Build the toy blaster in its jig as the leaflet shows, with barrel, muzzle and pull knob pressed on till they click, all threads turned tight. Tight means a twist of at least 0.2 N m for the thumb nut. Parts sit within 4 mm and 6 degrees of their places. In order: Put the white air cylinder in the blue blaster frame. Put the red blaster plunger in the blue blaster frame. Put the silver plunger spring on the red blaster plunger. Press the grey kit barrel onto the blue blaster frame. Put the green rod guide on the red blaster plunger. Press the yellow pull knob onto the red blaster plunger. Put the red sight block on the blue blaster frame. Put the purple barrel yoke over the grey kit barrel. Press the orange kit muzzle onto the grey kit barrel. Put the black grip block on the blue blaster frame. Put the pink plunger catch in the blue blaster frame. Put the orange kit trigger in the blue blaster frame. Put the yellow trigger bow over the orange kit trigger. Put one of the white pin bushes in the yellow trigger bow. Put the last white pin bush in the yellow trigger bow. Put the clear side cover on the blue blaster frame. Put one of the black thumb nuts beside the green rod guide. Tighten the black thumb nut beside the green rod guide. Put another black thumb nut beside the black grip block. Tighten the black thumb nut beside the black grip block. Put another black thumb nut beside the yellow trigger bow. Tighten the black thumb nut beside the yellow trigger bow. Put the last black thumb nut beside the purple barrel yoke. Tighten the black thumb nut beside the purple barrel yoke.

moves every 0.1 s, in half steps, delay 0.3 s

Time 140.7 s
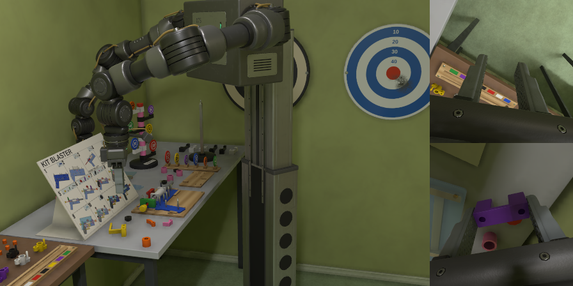C514 R364660754500600500407500464059e393539775 L429616575500600500510500401035e478520552

R615484514499510498500
R622486497498514499500
R623486479500520500500
R621488466500526500500e513504512
R617490452501532498500
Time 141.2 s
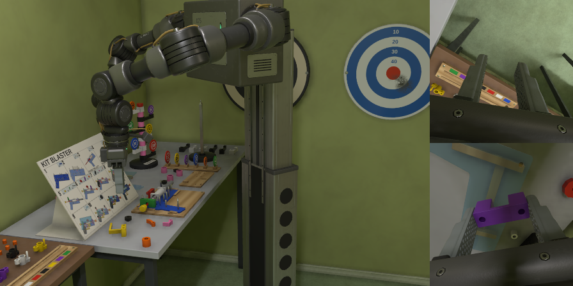C514 R391655762500600500405500469059e403533794 L429616575500600500510500401035e478520552

R612490440499538498500
R612490434501542498500
R611490431500542500500
R611490429500542500500e485560445
R606492434500540500500e485566433
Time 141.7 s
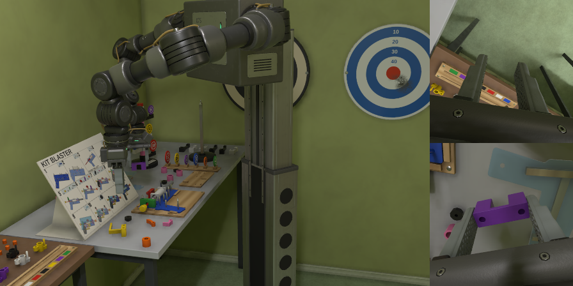C514 R418653751500600500400500494059e404536794 L429616575500600500510500401035e478520552

R580508449500532500500e491562439
R552522468500522500500e501552456
R524520484
hold
hold
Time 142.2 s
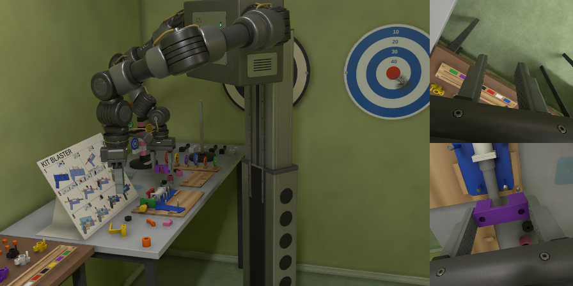C514 R443652736500600500404500526059e402551781 L429616575500600500510500401035e478520552

hold
hold
hold
hold
R498500499
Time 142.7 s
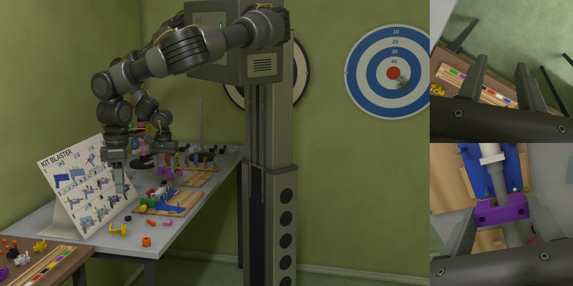C514 R444654735500600500404500529059e402555778 L429616575500600500510500401035e478520552

hold
hold
hold
R501514498
R503528497500502500500
R502530499
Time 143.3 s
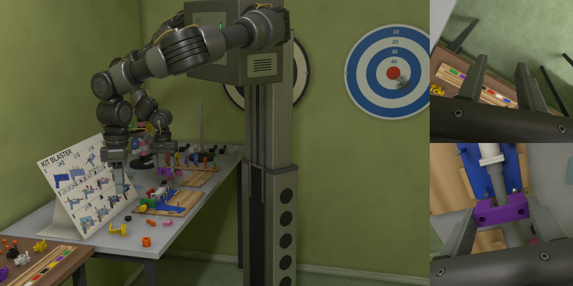C514 R444654735500600500404500529059e402555778 L429616575500600500510500401035e478520552

R502522499
R500516500
R500514500
hold
hold
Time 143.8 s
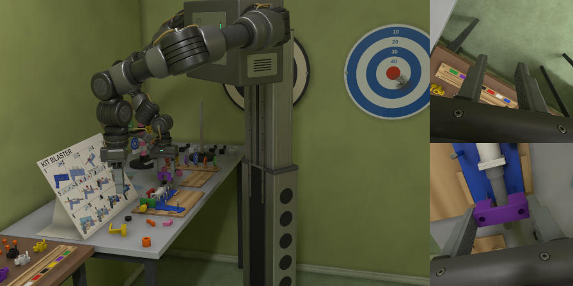C514 R444659734500600500405500530059e404558777 L429616575500600500510500401035e478520552

R500500500
hold
hold
hold
R502500501
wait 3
R500506500
R500514500
R500520500
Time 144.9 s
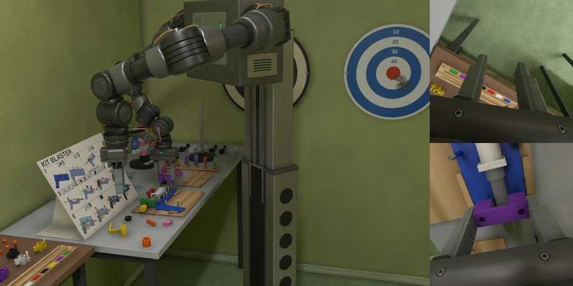C514 R445661734500600500405500530059e404559777 L429616575500600500510500401035e478520552

R502524501
R502530501
R502532501
R500526500
R500518500
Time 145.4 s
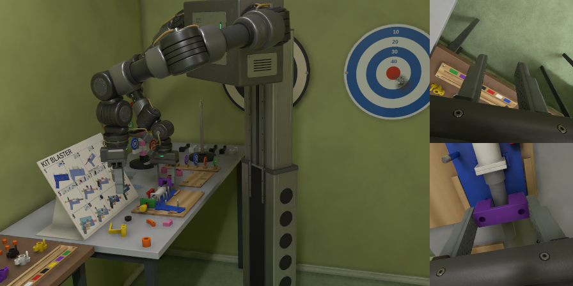C514 R445667734500600500405500530059e406561776 L429616575500600500510500401035e478520552

R501510498
hold
hold
R500504500498500499500
hold
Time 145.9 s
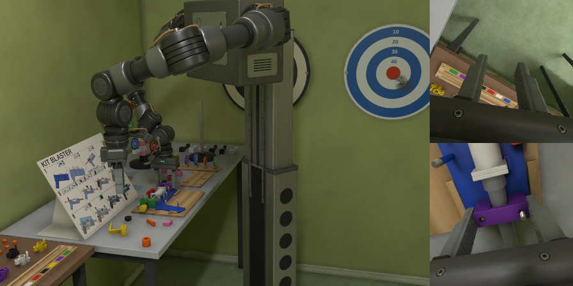C514 R445670734500600501404500530059e407563775 L429616575500600500510500401035e478520552

hold
R500502500
R502500501500500500510
R502500501500500500507
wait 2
R501496498 L502500501500502500505
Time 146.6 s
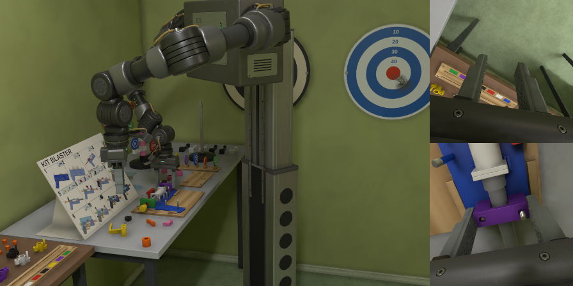C514 R445670734499600500404499530059e407563776 L429616575500600500510500401035e478520552

R501478498e491488501 L502508507500506500500
R498460499e486478506 L505520518500514500500
R498450501e486472510 L508540536500530500500
R499454502e488476511 L513556554500544500500
R500470500e492486506 L518572572500556500500
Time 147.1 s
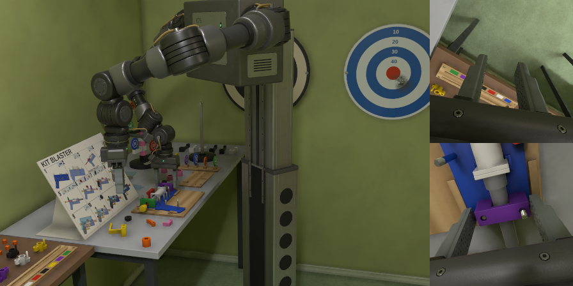C514 R445669734500600500404500530066e407563776 L429616576500600500509500400037e478520552

Re496494501 L519582581500564500500
R500498500 L519586583500568500500
L519588583500570500500
L521588584500570500500
L521588584500568500500
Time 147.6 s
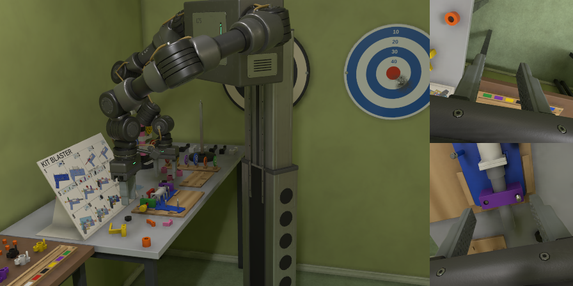C514 R445660734499600500404500530066e404558778 L432631590500600500469500405040e473529559

L518586577500564500500
L517584568500556500500
L510570543501536502500
L505554518e509546526
L500528500499502502500e510528507
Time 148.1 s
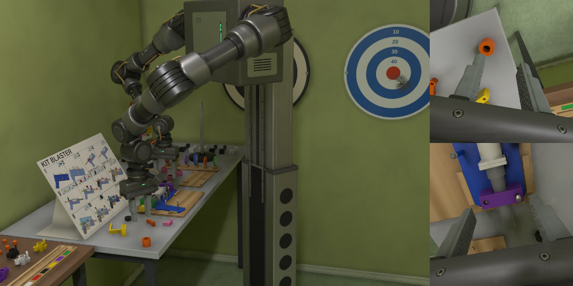C514 R445660734500600500404500530066e404558777 L437656613501600500417501444040e466547579

L501512498500500500500
hold
hold
L500512500
L501526498
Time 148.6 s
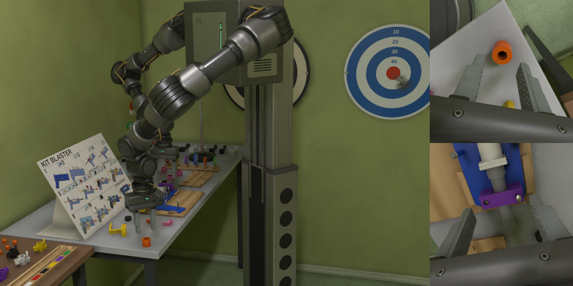C514 R445660734500600500404500530066e404558777 L438666616500600500412500453040e467553582

L502536499
L500538500
L500534500
L500526500
hold
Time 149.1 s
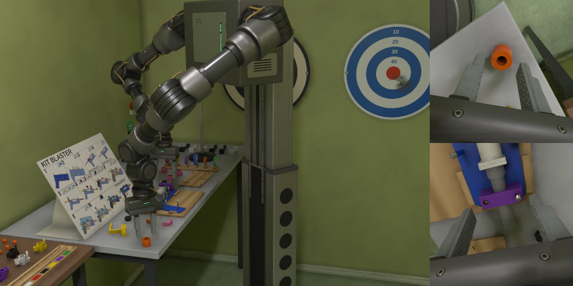C514 R445660734500600500404500530066e404558777 L439671616500600500412501453040e468558585

L500504500
hold
L500500500500500500482
hold
hold
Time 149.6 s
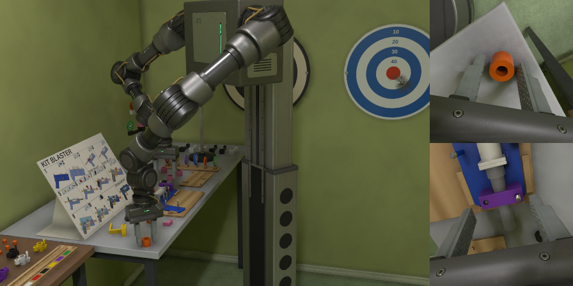C514 R445660734500600500404500530066e404558777 L438676616500600500412500453040e469560587

hold
hold
L500500500500500500492
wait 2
L503468505501504502500
L505436516504510507500
L510430549511532520500
L520442586517554534500e523482446
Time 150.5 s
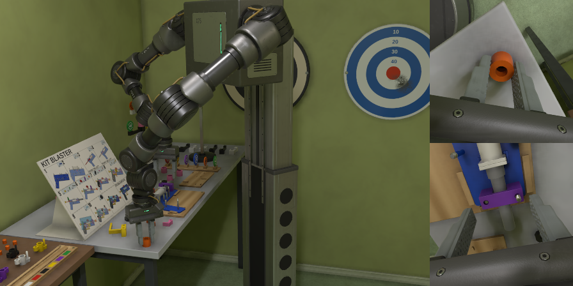C514 R445660734500600500404500530066e404558777 L438676616500600500412500453026e469560588

L526450608517566547500e537506453
L524452614515568553500e546524460
L523454616510568557500e552542472
L524452614505566560500e551550484
L524452608500560561500e552558499
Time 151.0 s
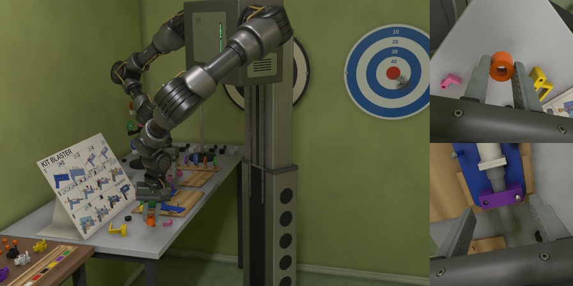C514 R445660734500600500404500530066e404558777 L441661631480597512403482483026e472555575

L521456594497552558500e542556515
L516466570496536547500e534550519
R501500498498500499475 L509478545496522532500e531542516
R500496487497494497500 L504492522499510516500e524528509
R501492471494484492500 L500498506500504506500
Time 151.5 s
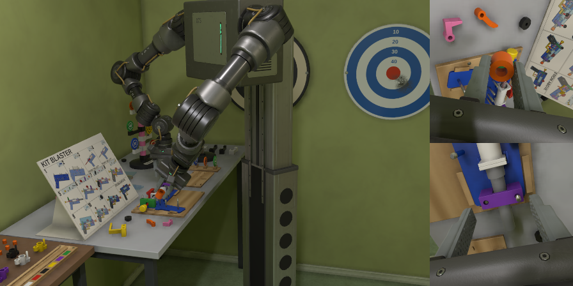C514 R445660734500600500404500530066e404558777 L448648661447576537432436535026e485568574

R497482441488468486500
R497474415481454480500
R497466393472442475500 L500500500
R497462380466434473500e461478444
R495460373459432475500e464480441
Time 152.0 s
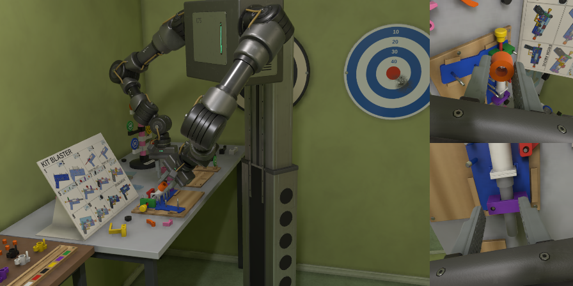C514 R445657726507600494401508514041e400556773 L449646665441571540442429540026e488572575

R495458373455434478500e470484441
R497456374449438482500e475488444
R497454374446440486500
R497460386447446488500
R495464398451454489500
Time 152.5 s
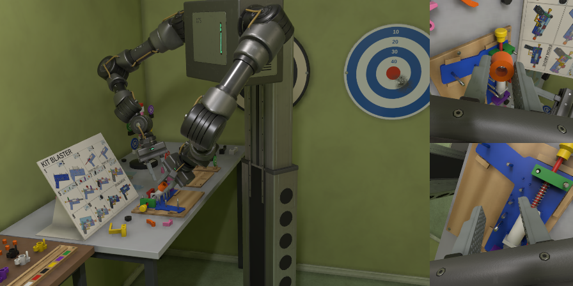C514 R444648695537589474415522453041e392552758 L449646665441571540442429540026e488572575

R498474430464470493500
R499482456476482497500
R500492481
R500498494496498499500
hold
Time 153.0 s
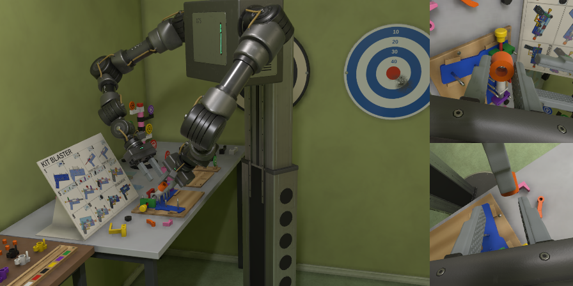C514 R443639671557573461441504420041e390552747 L448646665441571540442429540026e488572575

hold
R507504496
R515510492
R521516487
R521520487501500502500
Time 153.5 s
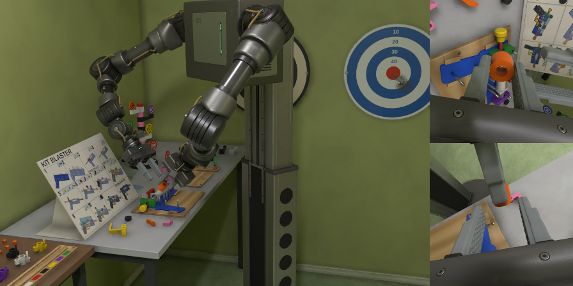C514 R443638669559570460443500418041e390552746 L448646665441571540442429540026e488572575

R521524486
R521524486
R518522489500500500500
R515518492
R507510496
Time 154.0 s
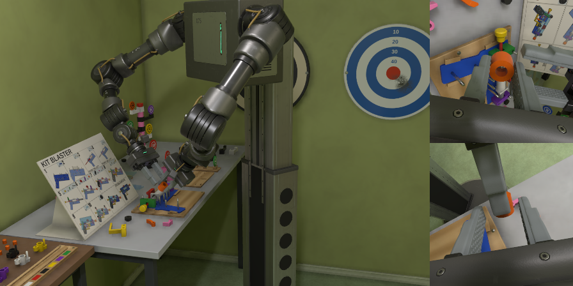C514 R447642666558571460444500417041e392556742 L449646665441571540442429540026e488572575

hold
hold
R500500500500500500479
hold
hold
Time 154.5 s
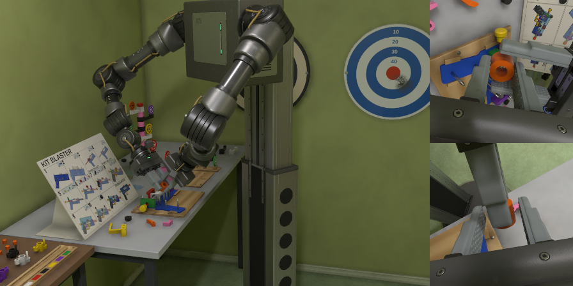C514 R450646664558571460444500417041e394560740 L448646665441571540442429540026e488572575

hold
hold
hold
hold
R500500500500500500490
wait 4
L500500500500500500511
hold
hold
hold
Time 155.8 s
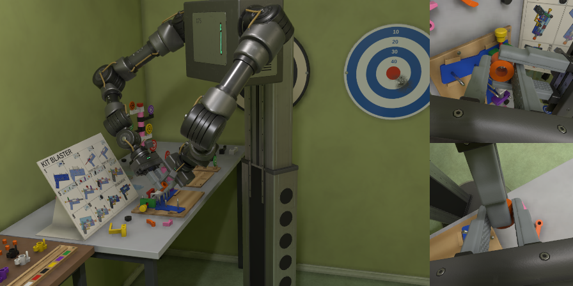C514 R450646664558571460444500417026e394560740 L449646665441571540442429540026e488572575

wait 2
L505496497e510504495
L512486493e527508485
L526472485e549512471
L537456476e567512458
R504500507499496504500 L539454474e574514458
